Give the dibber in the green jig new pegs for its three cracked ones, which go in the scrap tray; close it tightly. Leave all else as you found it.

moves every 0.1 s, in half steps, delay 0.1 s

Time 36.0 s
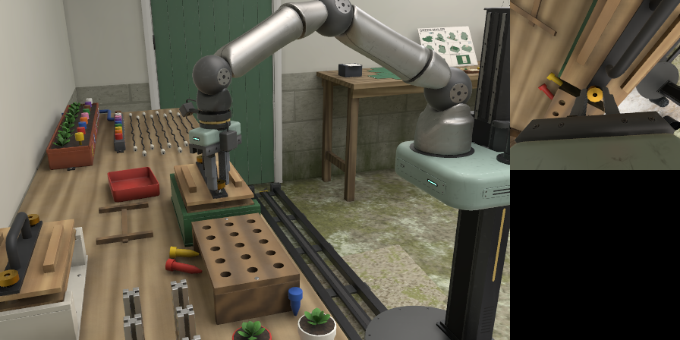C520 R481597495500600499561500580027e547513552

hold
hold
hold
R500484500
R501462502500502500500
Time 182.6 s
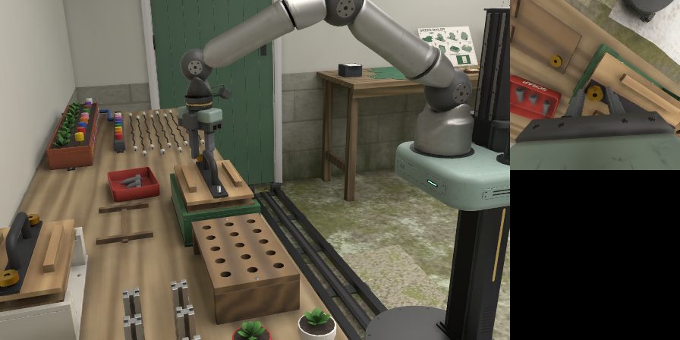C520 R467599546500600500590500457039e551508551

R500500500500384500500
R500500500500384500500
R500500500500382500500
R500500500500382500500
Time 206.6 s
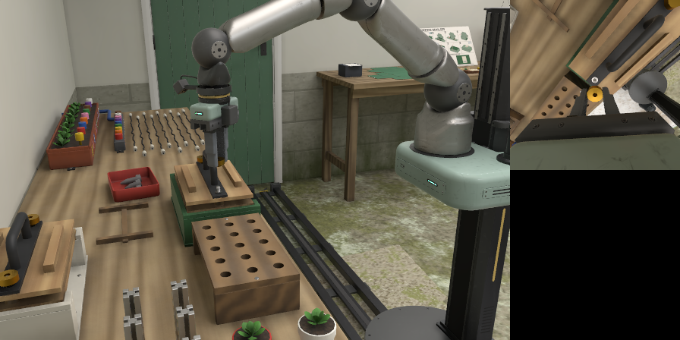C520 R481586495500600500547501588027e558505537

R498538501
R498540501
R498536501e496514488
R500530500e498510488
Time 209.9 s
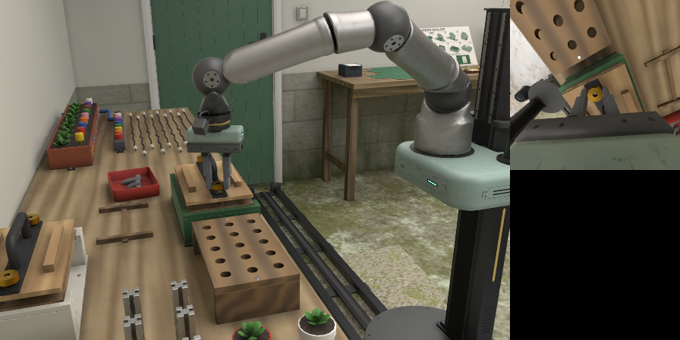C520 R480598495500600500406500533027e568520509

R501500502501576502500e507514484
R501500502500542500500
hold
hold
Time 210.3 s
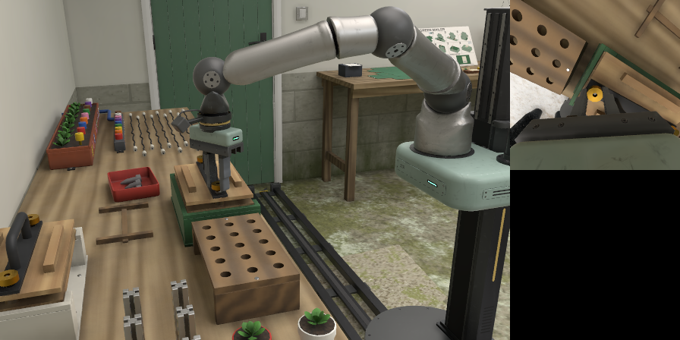C520 R480598495500600500423500564027e569522507

R498500501500500500512
hold
hold
hold
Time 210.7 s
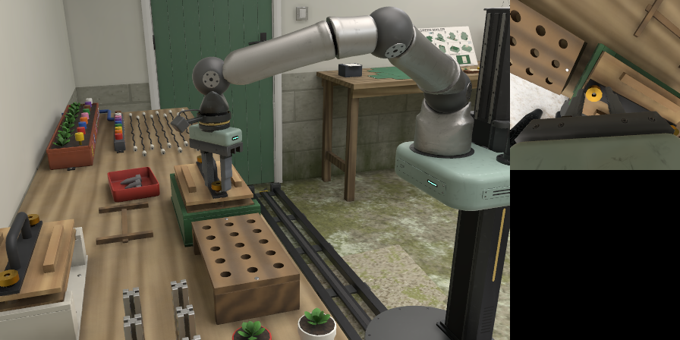C520 R480598496500600500423500564039e568522507

R502500499500496500500
R502500499500470500500
R500500500500438500500
R498500501500410500500
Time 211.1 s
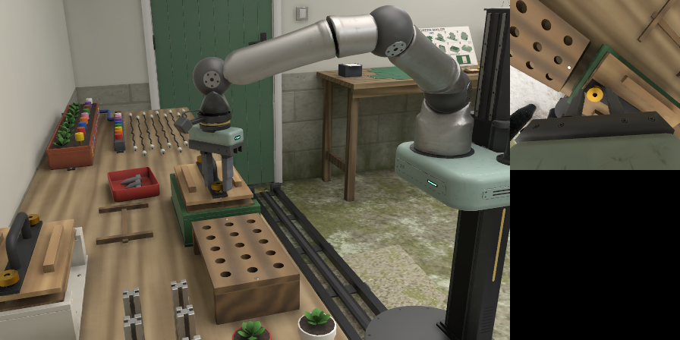C520 R480598495500600500410500544039e568520508

R500500500500392500500
R502500499500384500500e494486515
R500500500500384500500
R500500500500384500500
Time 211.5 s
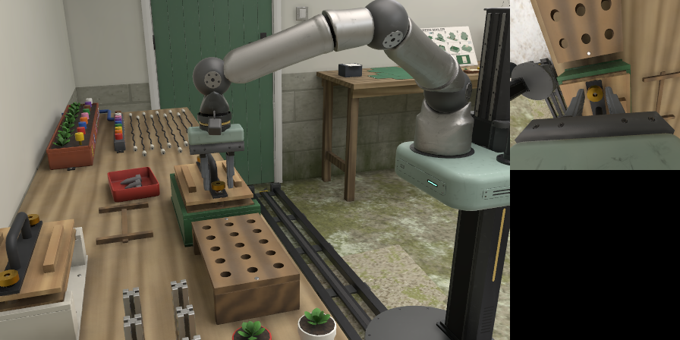C520 R481598495500600500404500471039e567518511

R500500500500384500500
R500500500500382500500
R500500500500384500500e492488519
R501500502500384500500
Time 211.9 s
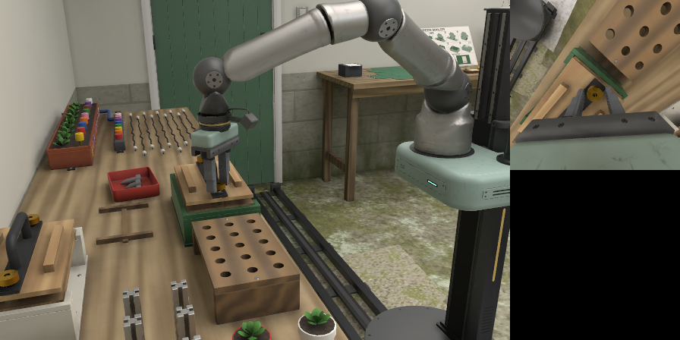C520 R480598495500600500473500404039e564514517

R500500500500382500500
R500498500500382500500
R500500500500384500500
R500500500500384500500e490494519
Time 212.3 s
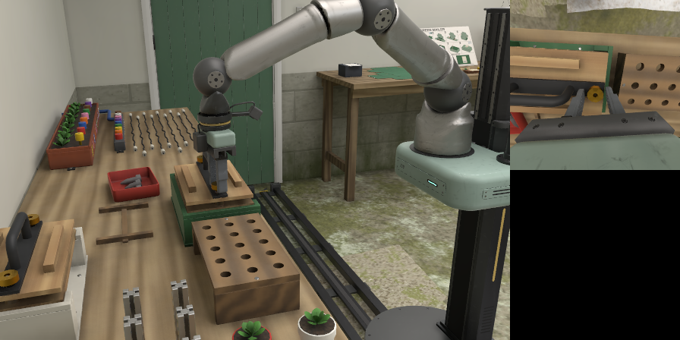C520 R480598495500600500559500419039e562511523

R500500500500384500500
R500500497500384500500
R498500501500384500500
R500500500500382500500
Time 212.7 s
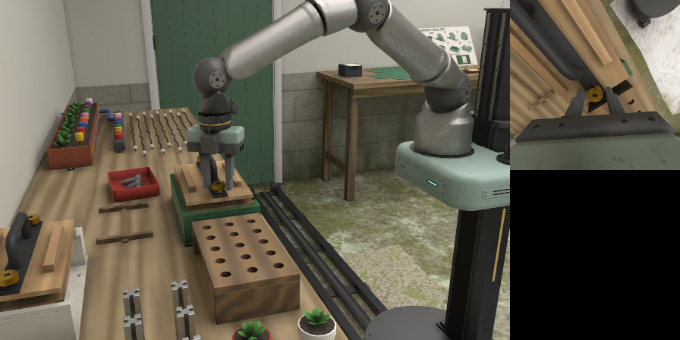C520 R480598495500600500600500495039e559510528

R500500500500382500500
R500500500500384500500
R500500500500384500500e491498520
R500500500500384500500
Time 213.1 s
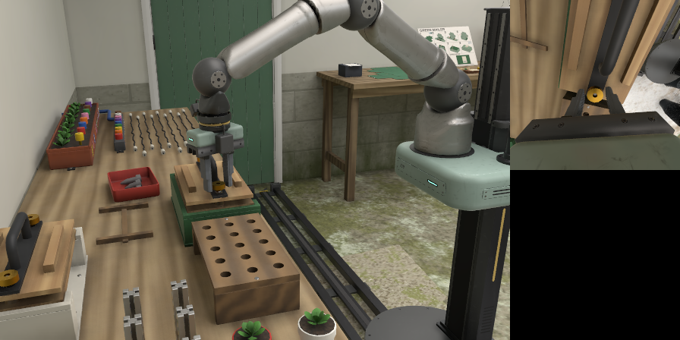C520 R480598495500600500574500568039e557509533

R500500500500388500500
R500500500500402500500
R502500499500424500500
R500500500500458500500
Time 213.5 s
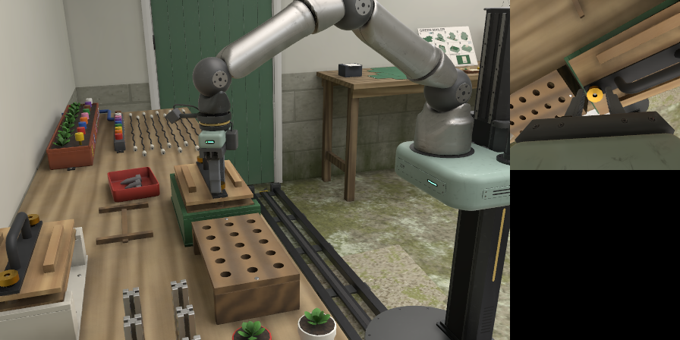C520 R480598495500600500498500600039e554509538

R498500501500486500484
R500500500
hold
hold
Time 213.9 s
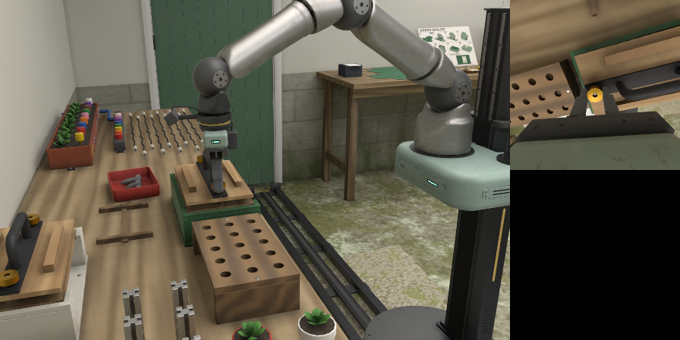C520 R480598495500600500491500600027e554510538

R501500502500506500500
R501500502500532500495
R501500502500562500500
R500500500500590500500
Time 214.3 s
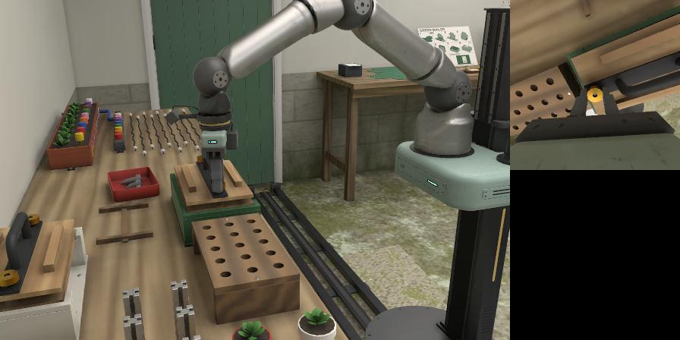C520 R480598495500600500515500599027e555509537

R500500500500610500500e516500472
R500500500500616500500
R500500500500616500500
R500500500500616500500
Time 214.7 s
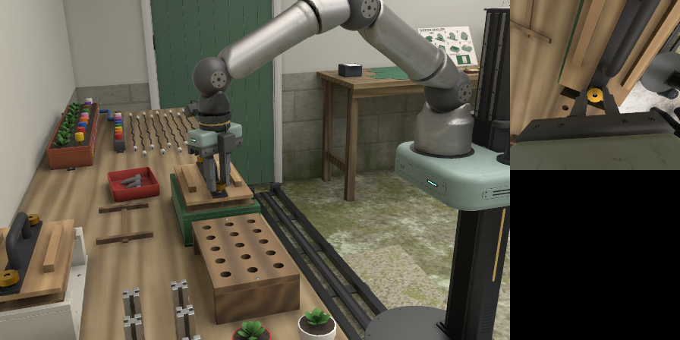C520 R480598495500600500585500552027e558509532

R500500500500616500500
R500500500500618500500
R500500500500618500500e515506467
R499500498500616500500
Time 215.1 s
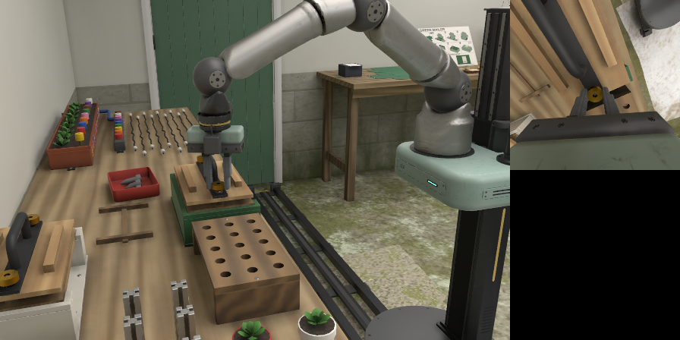C520 R481598495500600500594500466027e560510526

R499500498500616500500
R498500501500616500500
R500500500500616500500
R498500501502616499500
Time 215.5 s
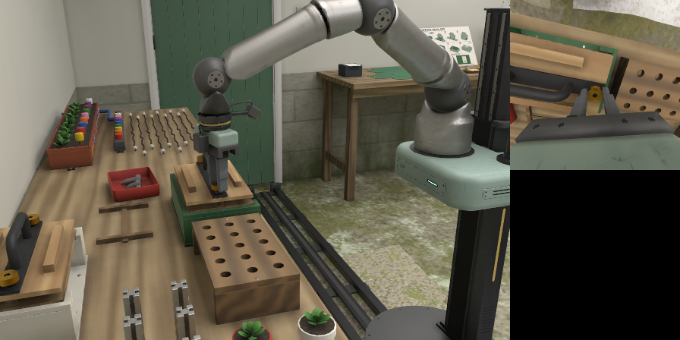C520 R481598495500600500543500410027e562511522

R498500501502616499500
R498500501501616502500e513514471
R498500501501618502500
R498500501501618502500
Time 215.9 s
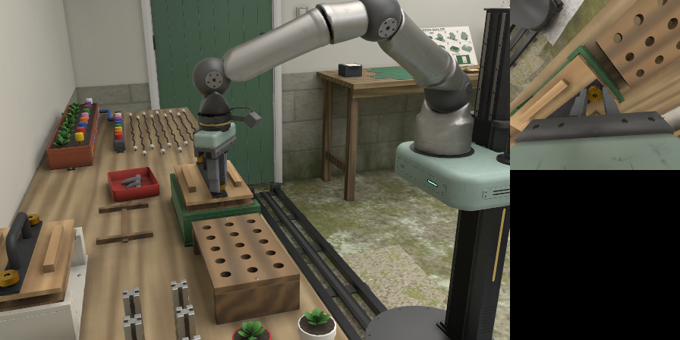C520 R481598495500600500446500416027e565515515

R500500503500618500500
R500500503500616500500
R500500503502616499500e508520475
R500500503502618499500
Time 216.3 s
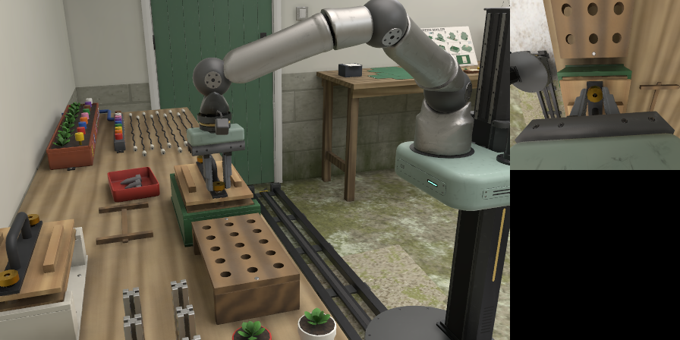C520 R480599495500600499402500478027e567517512

R500500503503614500500
R500500503502598499500
R500500503500578500500
R500500503501544502500
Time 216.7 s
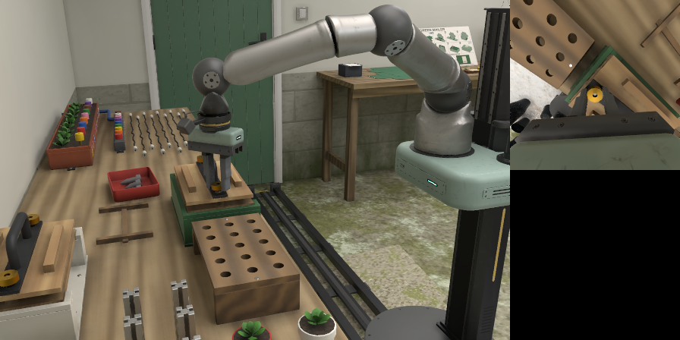C520 R480599495500600499420500560027e568521507

hold
hold
R500500503502500499512
hold
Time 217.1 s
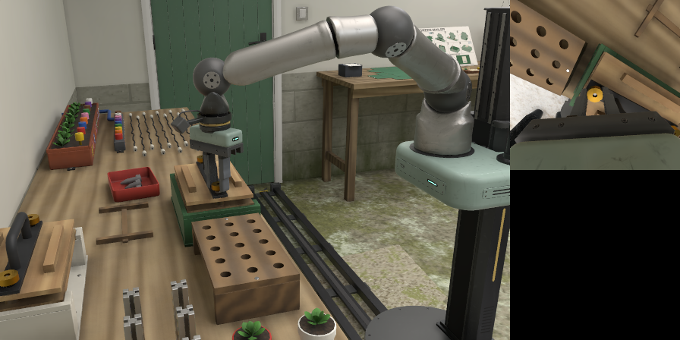C520 R480599495500600500424500565032e568521507

R500502500500494500500
R502502499500466500500
R500500500500436500500e499494506
R500500500500410500500
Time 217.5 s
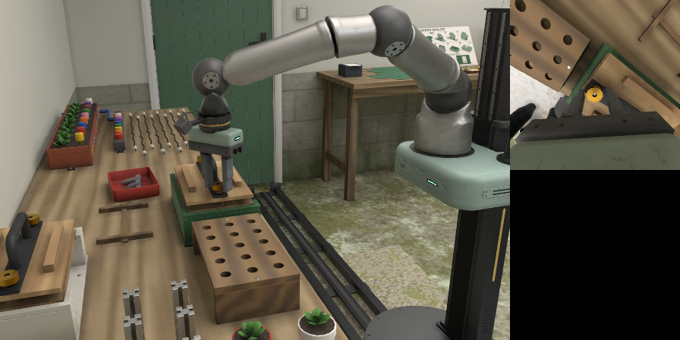C520 R480599496500600500410500544039e568521508

R502500499500392500500
R500498500500386500500
R500500500500384500500
R500500500500382500500e492486519
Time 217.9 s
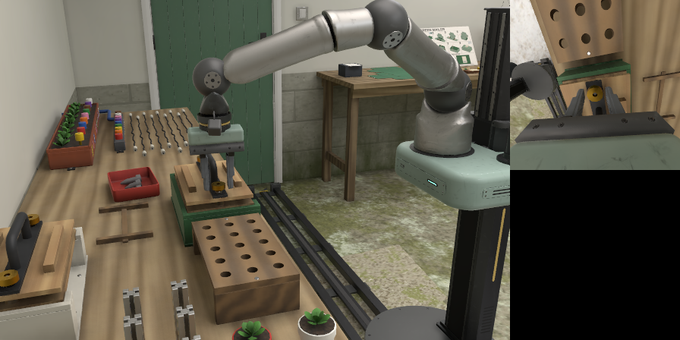C520 R480599495500600500408500461039e566517512

R500500500500382500500
R500500500500384500500
R500500500499384498500
R500500500499384498500e491490520
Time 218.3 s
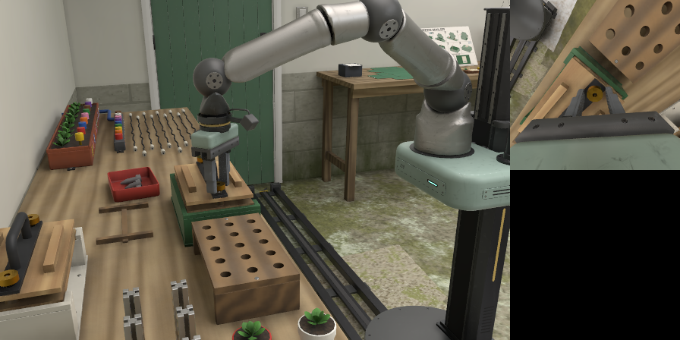C520 R481599495500600500473500404039e564514517

R500500500500384500500
R500500500500382500500
R498500501500382500500
R500500500500384500500
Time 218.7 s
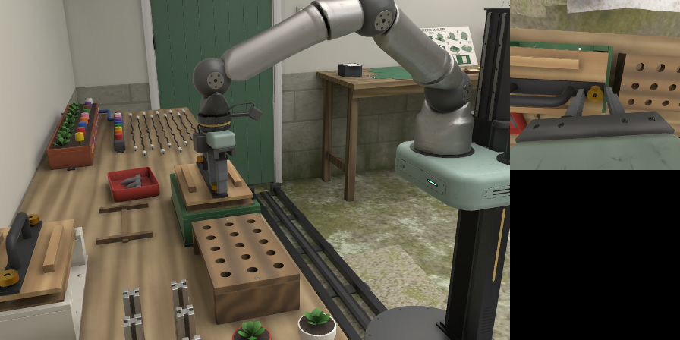C520 R480599496500600500559500419039e562512522

R502498499500384500500
R500500500500384500500
R500500500500384500500e491496520
R500500500500384500500
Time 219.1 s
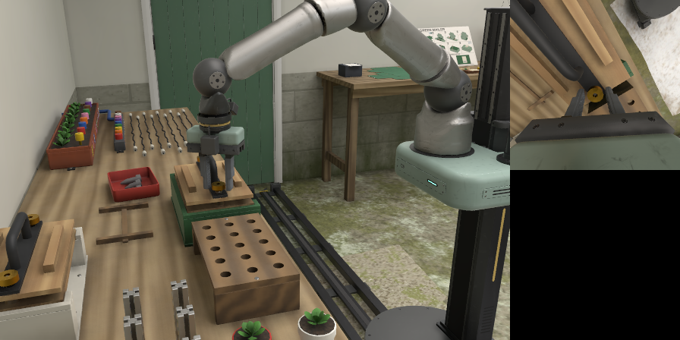C520 R480599495500600500600500495039e559510528

R500500500500384500500
R498500501500384500500
R500500500500384500500
R500500500500384500500
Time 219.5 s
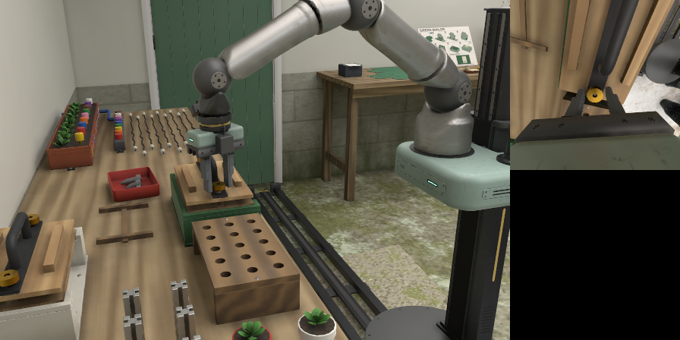C520 R480599495500600500566500575039e556509534

R500500500500386500500e490500519
R500500500499402498500
R502500499500424500500
R500500500500456500500
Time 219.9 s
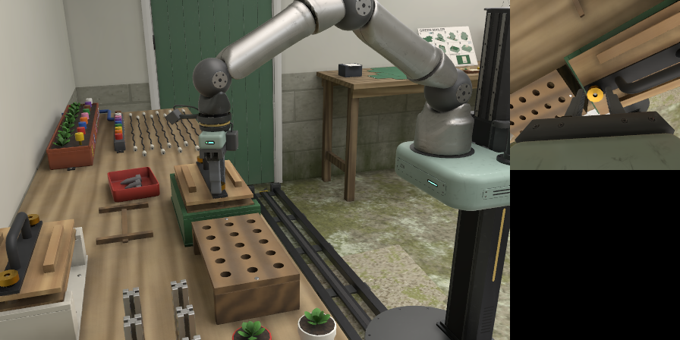C520 R480599496500600500498500600039e554509538

R502500499500486500484
R498500501
hold
hold
R500500500500506500495
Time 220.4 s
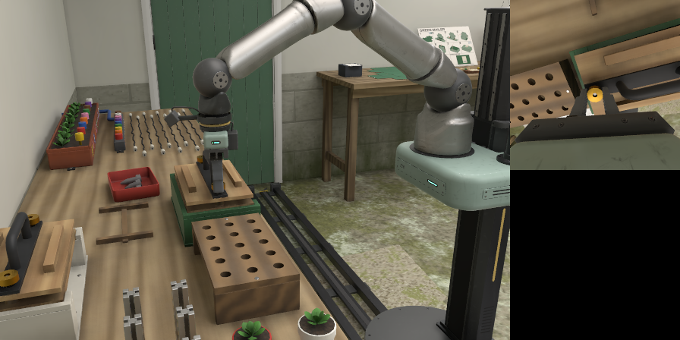C520 R480599495500600500491500600027e554510538

R500500500500532500500
R500500500500562500500
R500500500500590500500
R500500500500608500500
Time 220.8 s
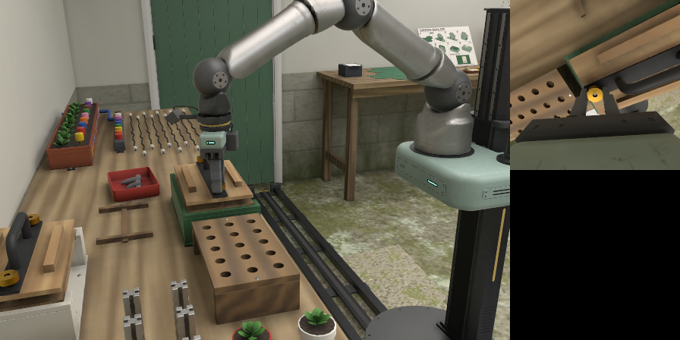C520 R480599495500600500525500597027e555509536

R500500500500614500500
R498500501500616500500e514502470
R498500501500616500500
R498500501500616500500
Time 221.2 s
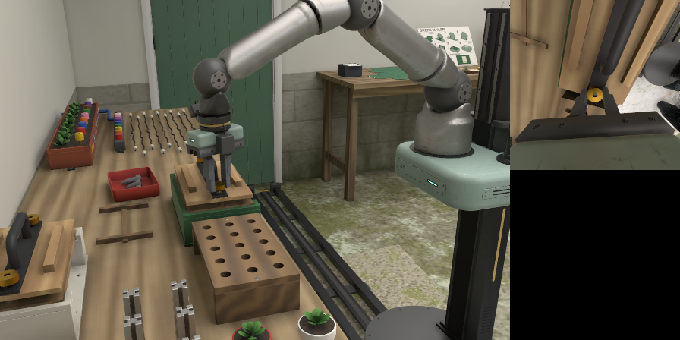C520 R480599495500600500585500552027e558510531

R500500500500618500500
R500500500500618500500
R501500502502616499500
R501500502502616499500e513510469
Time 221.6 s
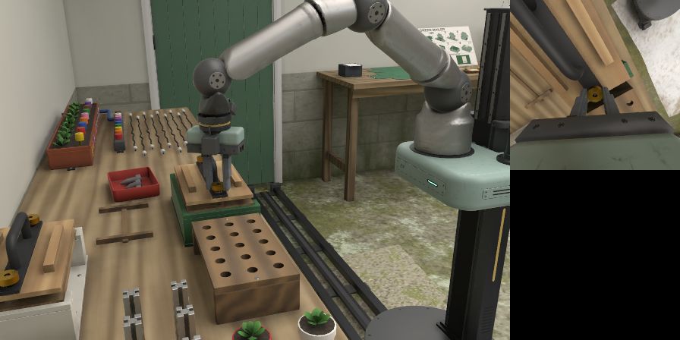C520 R480599495500600499590500456027e561511525

R501500502502616499500
R500500500502618499500
R498500501500618500500
R498500501500616500500
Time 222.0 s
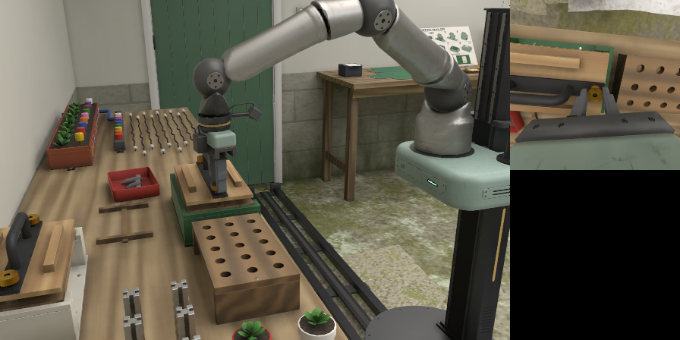C520 R480599495500600500521500402027e563513519

R498500501501616502500
R500500500503616500500e511516473
R500500500500618500500
R498500501500616500500
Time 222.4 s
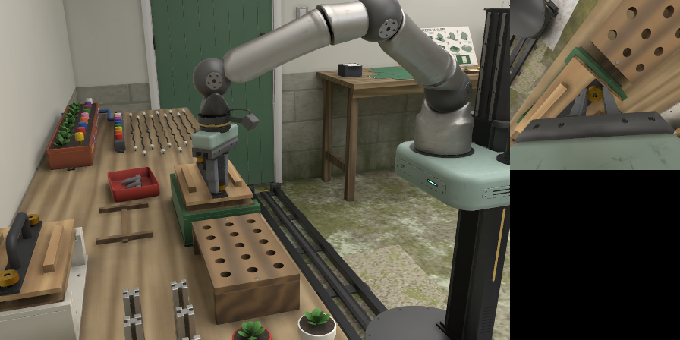C520 R480599495500600500437500422027e566516514

R498500501500616500500
R498500501500618500500e510520474
R501500502500618500500
R501500502502612499500
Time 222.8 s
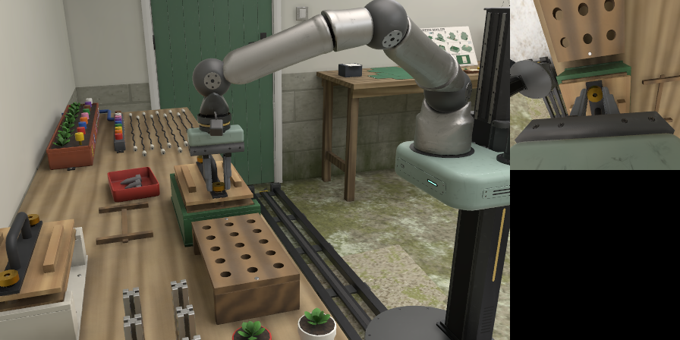C520 R480599495500600499400500501027e567519509

R501500502502598499500
R498500501502578499500
R498500501502544499500
hold
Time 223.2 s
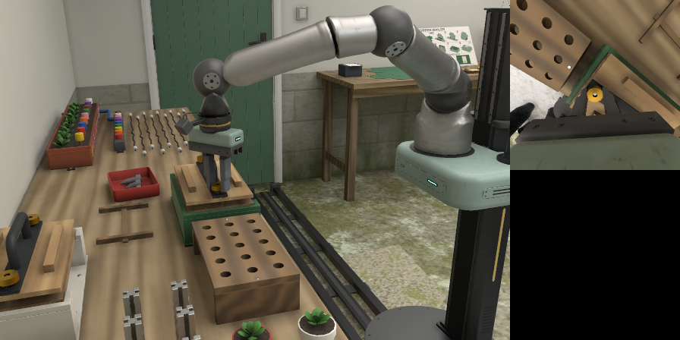C520 R480599495500600500422500563027e568522507

hold
R498500501500500500512
hold
hold
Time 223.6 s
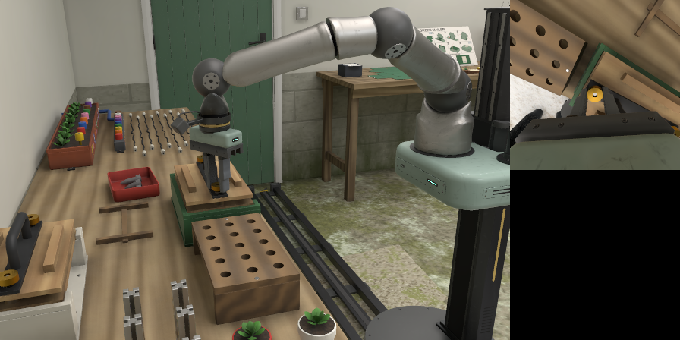C520 R480599495500600500424501565027e568522507

R502500499
R502500499500494500500
R500500500500468500500
R500500500500436500500e499494506
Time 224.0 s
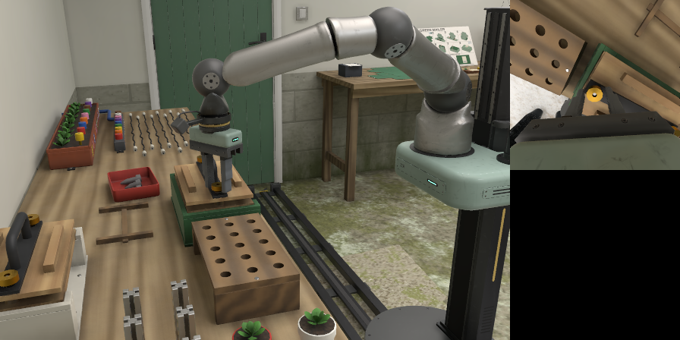C520 R480599495500600500421500561039e568521507

R500500500500410500500
R501500502500392500500
R500500500500384500500
R500500500500384500500
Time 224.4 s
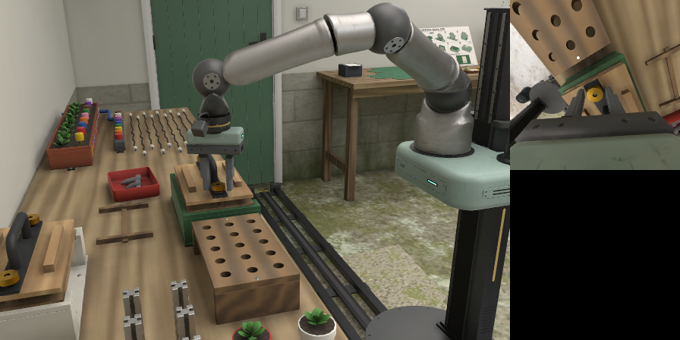C520 R480599496500600500400500493039e567518511

R500500500500384500500e492486519
R500498500500384500500
R500500500500384500500
R500500500500382500500
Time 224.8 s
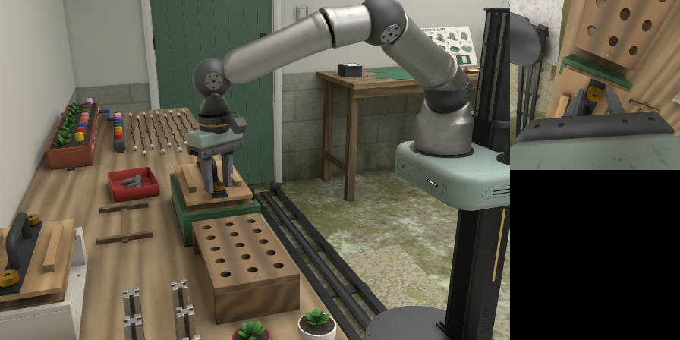C520 R480599495500600500434500425039e565516514

R500500500500382500500e491490520
R500500500499384498500
R500500500500384500500
R500498500500384500500
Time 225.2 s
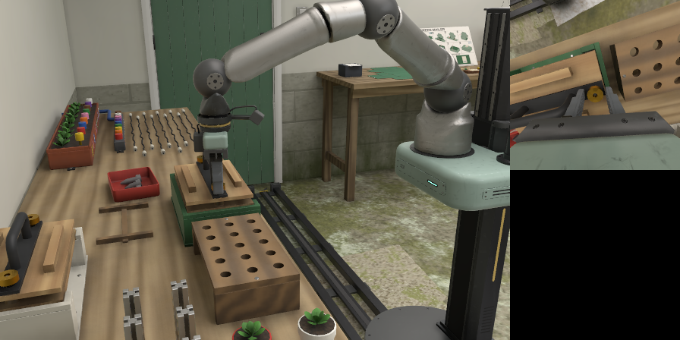C520 R480599495500600500529500404039e563512521

R502500499500384500500
R500500500500384500500
R500500500500384500500e490496519
R500500500500384500500
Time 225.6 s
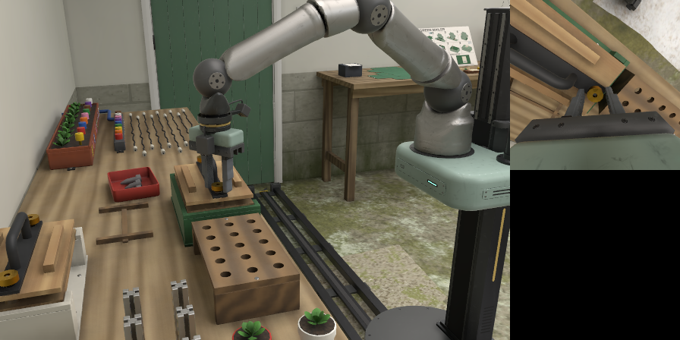C520 R480599495500600500593500462039e560510526

R500500500500382500500
R500500500500384500500
R500500500500384500500
R500500500500384500500
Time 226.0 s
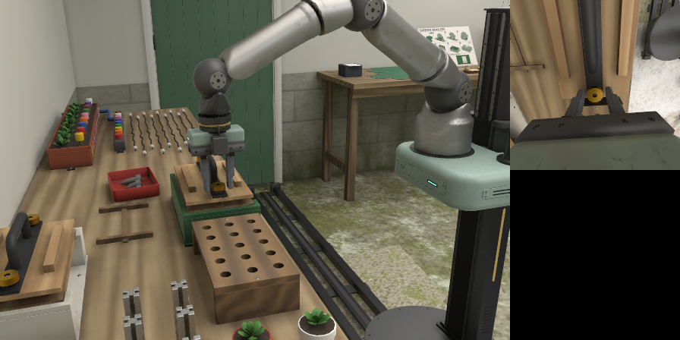C520 R480599495500600500587500549039e557510532

R500500500500384500500e489498522
R500500500500386500500
R500500500500402500500
R498500501500424500500
